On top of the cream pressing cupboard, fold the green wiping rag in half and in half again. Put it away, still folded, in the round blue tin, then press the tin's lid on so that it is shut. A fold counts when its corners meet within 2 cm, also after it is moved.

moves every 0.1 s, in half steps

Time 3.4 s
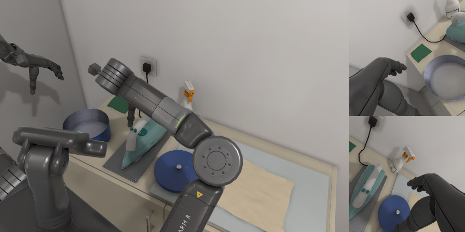C543 R479633397500600500558500582096t515488623i521606624m504606625r487607622l472604602e526600327 L386640441500600500442500418096t515512623i521394624m504394625r487393622l472396602e332650392

R500498497 L500498497r500501500
L507502504t500494501i500506501m500506500r500506500l500504502
L515510516t500489501i500511501m500512500r500512500l500509504
L529522533500498500500t500489501i500512501m500512500r500512500
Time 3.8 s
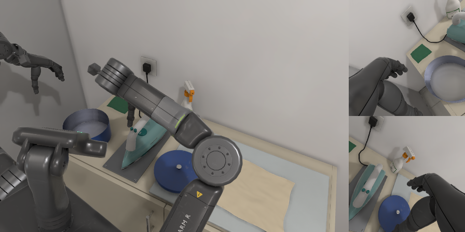C543 R479633397500600500558500582096t515488623i521606624m504606625r487607622l472604602e526600327 L388642443500600500442500418086t515504624i521403626m504402625r487402622l472402605e332650392

L542534549500496500500t500488500i500512500m500512500r500512500
L554544565t500488500i500511500m500512500r500512500l501505503
L564550575500496500500t500488500i500511500m500512500r500512500l501509503
L567554578501496499500t500487500i500511500m500512500r500512500l501514503
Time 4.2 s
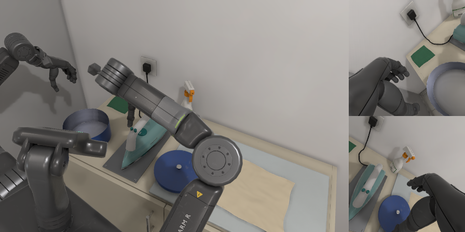C543 R479633397500600500558500582096t515488623i521606624m504606625r487607622l472604602e526600327 L398650456500600499444499417058t515490624i521417626m504417625r488417622l473411609e333642392

L566556580503494500500t500489500i500512500m500512500r500512500l500516501
L566554580t500490500i500511500m500511500r500511500l500512500
L566554580501496499500t500492500i500506500m500505500r500505500l500504500
L568554582501496499500t500498500i500504500m500504500r500503500l500504500
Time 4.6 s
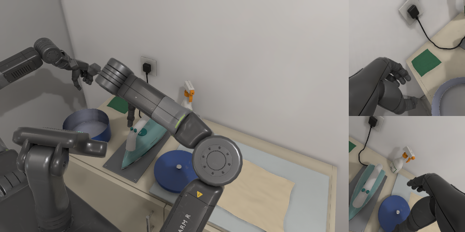C543 R479633397500600500558500582096t515488623i521606624m504606625r487607622l472604602e526600327 L411661471499600499447499415035t515478624i521428626m504428625r488428622l473424609e341628396

L566554580501494499500t500497500
L568552579t500495499i500505499m500503499
L568554579503494497500t500498500i500500499m500501500
L565552576i500499500
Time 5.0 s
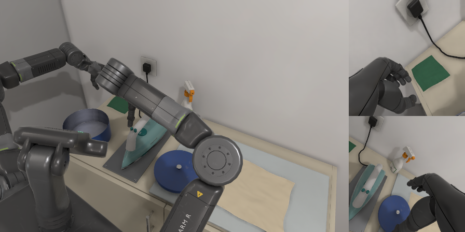C543 R479633397500600500558500582096t515488623i521606624m504606625r487607622l472604602e526600327 L423672487500600499450499414029t515475624i521431625m504430625r488429622l473427609e358621405

L560548570501496499500
L549536556t500501500
L536526540503498500500
L519512523
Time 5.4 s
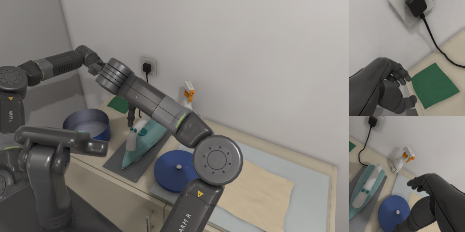C543 R479633397500600500558500582096t515488623i521606624m504606625r487607622l472604602e525600327 L431680497499600499451499413032t515477624i521430625m504430625r488429622l473427609e372623413

L508504509
L503498500501498499500
hold
hold
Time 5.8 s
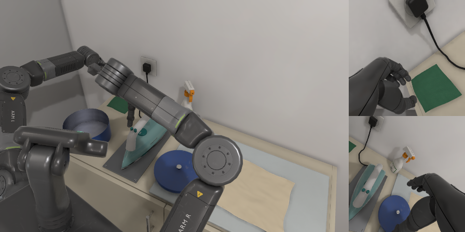C543 R479633397500600500558500582096t515488623i521606624m504606625r487607622l472604602e525600327 L432680498500600500451500413032t515477624i521430625m504430625r488429622l473427609e374623414

L503510494
L507526490
L512552483
L514568480
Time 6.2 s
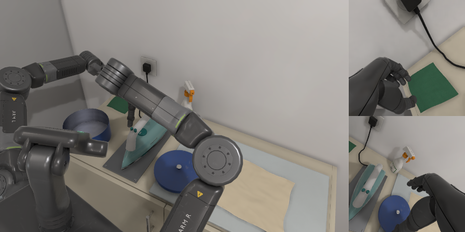C543 R479633397500600500558500582096t515488623i521606624m504606625r487607622l472604602e525600327 L434687496500600500451500413032t515477624i521430625m504430625r488429622l473427609e374624414

L514580480
L513578482501498499500
L509562486
L504544490
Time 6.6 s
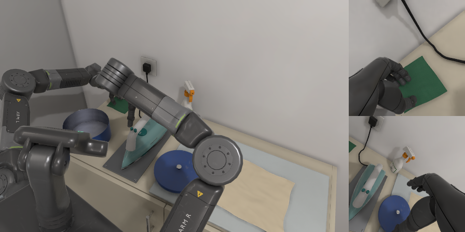C543 R479633397500600500558500582096t515488623i521606624m504606625r487607622l472604602e525600327 L436701494500600500452500412032t515477624i521430625m504430625r488429622l473427609e375627416

L503530494
L501526496
L501524496
L500522497
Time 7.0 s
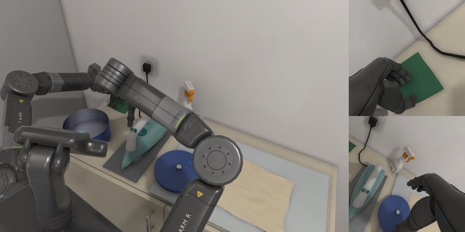C543 R479633397500600500558500582096t515488623i521606624m504606625r487607622l472604602e525600327 L436706494500600500452500412032t515477624i521430625m504430625r488429622l473427609e376629417

hold
L500506497m500499500
hold
hold
hold
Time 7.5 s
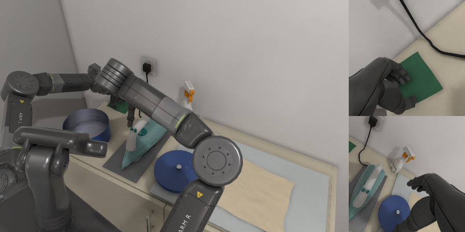C543 R479633397500600500558500582096t515488623i521606624m504606625r487607622l472604602e525600327 L436707494501600500452501412032t515477624i521430625m504430625r488429622l473427609e376630417

hold
L500506497499500501500
hold
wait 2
Lt501497500i500502500m500502500r500503500l500503500
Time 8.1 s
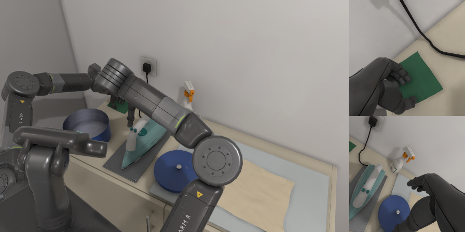C543 R479633397500600500558500582096t515488623i521606624m504606625r487607622l472604602e525600327 L436707494500600500452500412032t515477624i521430625m504430625r488429622l473427609e376630417

Lt501495500i500504500m500505500r500505500l500505500
Lr500505500l500505500
Lt500496500i500504500m500505500r500505500l500505500
Lt500496500i500504500m500505500r500505500l500505500
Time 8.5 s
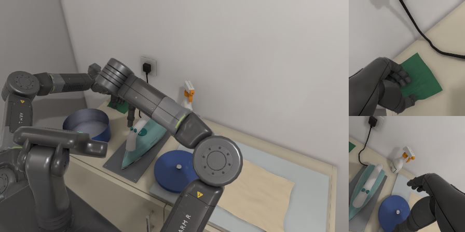C543 R479633397500600500558500582096t515488623i521606624m504606625r487607622l472604602e525600327 L436707494500600500452500412023t515474624i521434625m504435625r488435622l472433609e376630417

L497508497t500496500i500504500m500505500r500505500l500505500
Lt500496500i500504500m500505500r500505500l500505500
Lt500496500i500504500m500505500r500505500l500505500
L497506497t500495500i500504500m500505500r500505500l500505500
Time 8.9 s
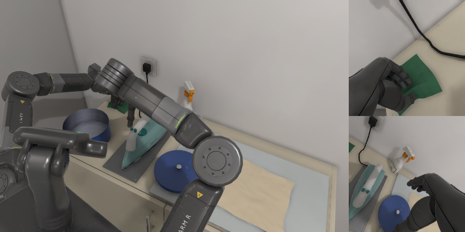C543 R479633397500600500558500582096t515488623i521606624m504606625r487607622l472604602e525600327 L436707494500600500452500412015t515471624i521439625m504442625r488441622l472439609e376630417

Lt500495500i500504500m500505500r500505500l500505500
Lt500495500i500505500m500505500r500505500l500505500
L497508497t500495500i500505500m500505500r500505500l500505500
Lt500494500i500505500m500505500r500506500l500505500
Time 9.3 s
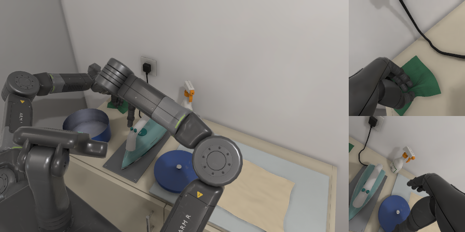C543 R479633397500600500558500582096t515488623i521606624m504606625r487607622l472604602e525600327 L436707494500600500452500412005t514466625i521445625m504448625r488447622l472446609e376630417

Lt500494500i500505500m500505500r500506500l501506500
L499506499t501494500i500505500m500505500r500505500
Lt501493500i500505500
Lt501496499i500503499m500501499
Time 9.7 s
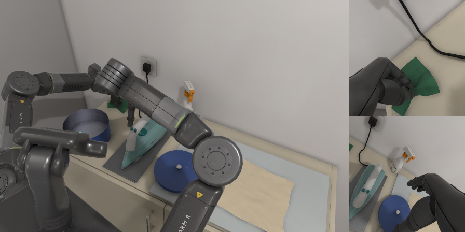C543 R479633397500600500558500582096t515488623i521606624m504606625r487607622l472604602e525600327 L436707494500600500452500412000t514464626i521449626m504451626r487453622l473450609e376630417

Lt501490497i500505498m500503498
Lt502486495i500507498m500505498
Lt502483495i499508498
hold
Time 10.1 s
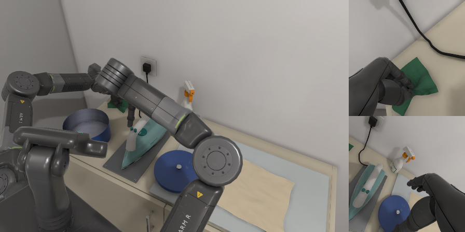C543 R479633397500600500558500582096t515488623i521606624m504606625r487607622l472604602e525600327 L436707494500600500452500412000t514463625i521450625m503452626r487453622l473451609e376630417

hold
Lm501505498
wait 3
L500486497497500503500t502485495
L499472499491502506500t502486496i500506498m501504498
L501446501486502508500t502488496
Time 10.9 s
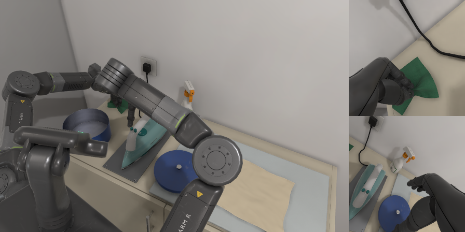C543 R479633397500600500558500582096t515488623i521606624m504606625r487607622l472604602e525600327 L436705494499600498452497412000t514463625i521450625m504452626r487453622l473451609e377629417

L501428496481502510500i500505499m500504498
L499418479479502512500t501489497
L492422463477502514500
L483438447477502514500t501490497m501503498
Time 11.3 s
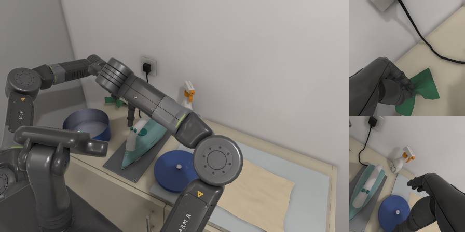C543 R479633397500600500558500582096t515488623i521606624m504606625r487607622l472604602e526600327 L435692491491598484452482414000t514463625i522450625m503452626r487453622l473451609e380625417

L478454437477502514500
L476470435479502515500
L483486445480504517500
L499516479490504515500i499504499
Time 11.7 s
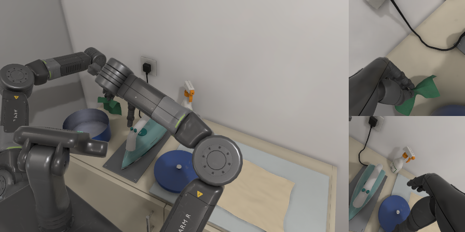C543 R479633397500600500558500582096t515488623i521606624m504606625r487607622l472604602e525600327 L431685479482594471453466419000t514463625i522451625m504451626r487453622l473451609e377621414

L518544513500506514500
L528556537510504510500
L529548542515504505500t501491498
L521532533517502497500
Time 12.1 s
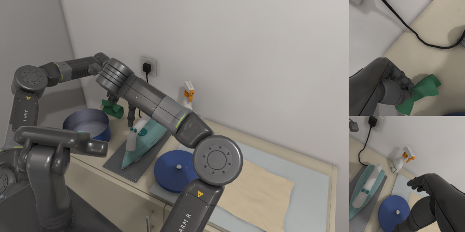C543 R480633397500600500558500582096t515488623i521606624m504606625r487607622l472604602e525600327 L435694484474593475453465419000t514462625i521450626m504451626r487453622l473451609e386624417

L512520519516502493500
hold
L503502500506500497500
hold
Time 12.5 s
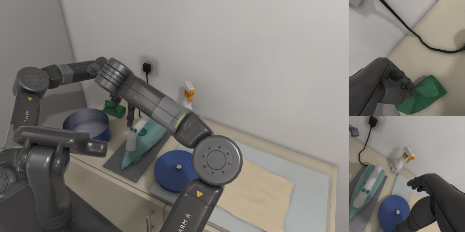C543 R479633397500600500558500582096t515488623i521606624m504606625r487607622l472604602e525600327 L436697487477596481451472417000t514462625i521449626m504451626r487453622l473451609e386626418

hold
hold
hold
L499496496
L500494494
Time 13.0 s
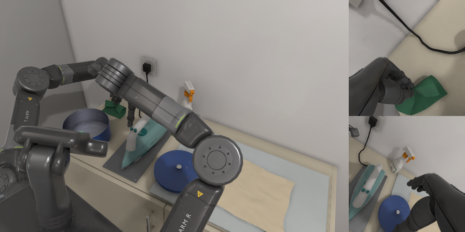C543 R479633397500600500558500582096t515488623i521606624m504606625r487607622l472604602e525600327 L436697487477596482451473417000t514462625i521449626m504451626r487453622l473451609e386625418

L500494494
hold
hold
hold
L494506491506498494500
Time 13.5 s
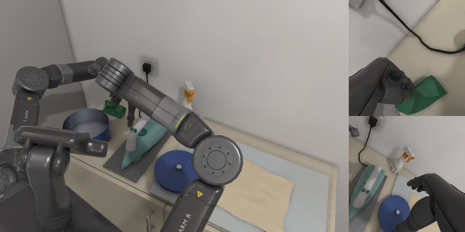C543 R479633397500600500558500582096t515488623i521606624m504606625r487607622l472604602e525600327 L436697487477596482451473417000t514462625i521449626m504451626r487453622l473451609e386625418

L489514486510496487500
L486520483513496485500
L490518487512496486500
L495516489512498486500
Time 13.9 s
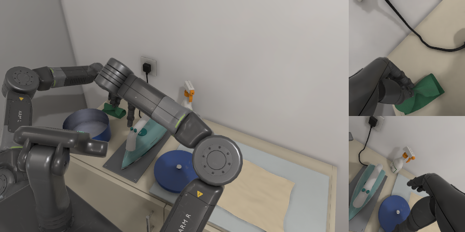C543 R479633397500600500558500582096t515488623i521606624m504606625r487607622l472604602e525600327 L434701485485598488451482414000t514462625i521449626m504451626r487453622l473451609e378625416

L497516491512498486500
L496514493512500486500
L497514494512500486500
L496514493510500487500
